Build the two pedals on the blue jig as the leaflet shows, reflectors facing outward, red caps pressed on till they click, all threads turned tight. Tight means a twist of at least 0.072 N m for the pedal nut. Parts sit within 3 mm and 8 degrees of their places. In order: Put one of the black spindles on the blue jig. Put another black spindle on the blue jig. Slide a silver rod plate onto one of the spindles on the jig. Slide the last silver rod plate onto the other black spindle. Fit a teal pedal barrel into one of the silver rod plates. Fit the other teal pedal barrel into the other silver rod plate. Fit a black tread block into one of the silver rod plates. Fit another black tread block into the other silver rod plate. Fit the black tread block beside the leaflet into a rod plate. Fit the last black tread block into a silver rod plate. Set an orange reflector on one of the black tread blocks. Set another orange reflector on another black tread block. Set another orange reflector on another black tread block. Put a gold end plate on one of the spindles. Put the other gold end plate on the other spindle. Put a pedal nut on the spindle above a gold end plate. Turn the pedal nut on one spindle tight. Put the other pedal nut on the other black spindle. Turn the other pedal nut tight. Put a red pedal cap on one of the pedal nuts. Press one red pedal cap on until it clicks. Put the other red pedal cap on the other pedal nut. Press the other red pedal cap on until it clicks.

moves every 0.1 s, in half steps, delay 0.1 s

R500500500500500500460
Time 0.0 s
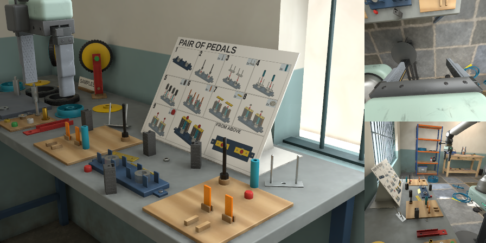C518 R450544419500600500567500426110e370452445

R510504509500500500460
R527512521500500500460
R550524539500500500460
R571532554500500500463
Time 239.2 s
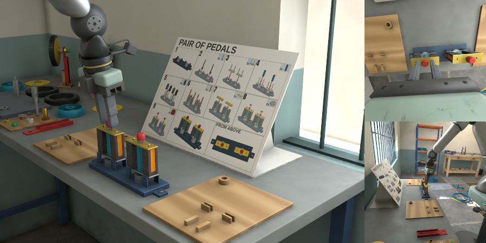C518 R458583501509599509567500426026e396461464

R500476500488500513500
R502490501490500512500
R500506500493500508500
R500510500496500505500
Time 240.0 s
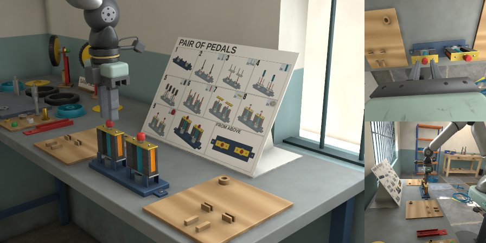C518 R458582501500600501567500426012e399463466

hold
R498504499
R498508499
R500510500
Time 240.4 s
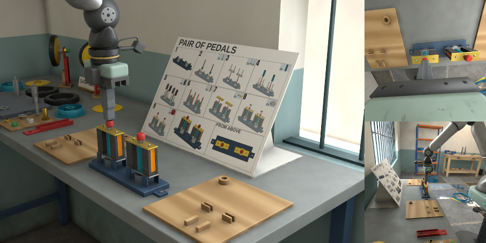C518 R458582501500600501567500426000e399463466

R500510500
R500514500
R500518500
R500524500
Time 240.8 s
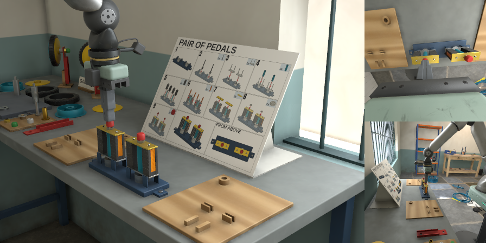C518 R458583501501600501567500426000e399463467

R498528499
R498530499
R498536499
R498540499
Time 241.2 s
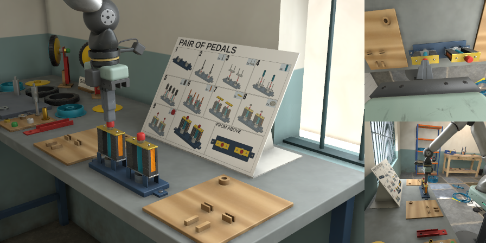C518 R458583501502600501567500426000e400464467

R500502500499500502500
hold
hold
hold
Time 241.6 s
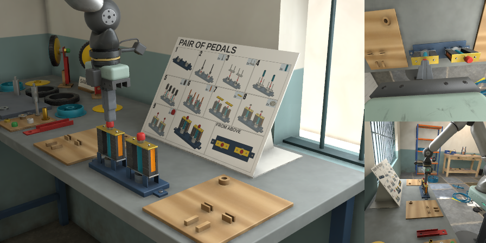C518 R458583501501600501567500426000e399464467

hold
hold
hold
R495484496499500502540
R489460494499500502540
